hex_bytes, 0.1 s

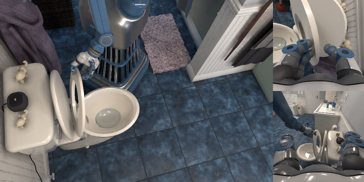R -357 728 790, 41 18 -89, -91 0 -42, 115, tips 0 -72 116, 15 70 117, -15 70 117. L -193 968 541, -55 68 -48, -77 -63 -1, 23, tips 0 24 116, 15 -22 117, -15 -22 117. Camera 1828, 8 90 42, 100 -9 0

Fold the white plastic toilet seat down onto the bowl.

80080080080080080000080080080080080080080080080080572E78673B8227DCCBA800800800800800800800800800
